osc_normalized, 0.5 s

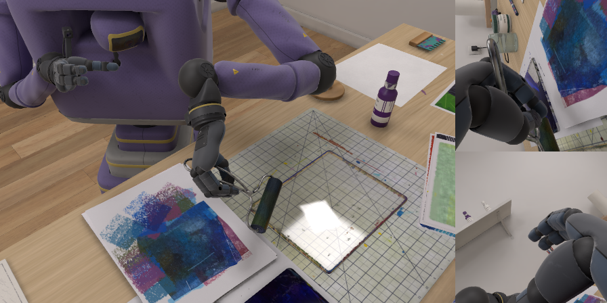R 399 35 228, 24 97 11, 90 -26 35, 83, tips 17 -11 104, 26 92 107, 7 92 107. L 567 289 97, 28 65 -71, -91 42 2, 0, tips 17 -40 103, 26 -43 105, 7 -43 105. Camera 1055 307 621, -74 -3 -67, -4 100 0

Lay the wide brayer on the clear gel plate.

[0.000, 0.003, 0.000, 0.000, 0.000, 0.000, -1.00, 0.000, 0.000, 0.000, 0.000, 0.000, 0.000, 0.000, 0.000, 0.000, -0.185, 0.492, -0.008, 0.109, -0.061, 0.527, 1.00, 0.000, -0.005, -0.006, 0.000, 0.000, 0.000, 0.000, 0.000, 0.000]
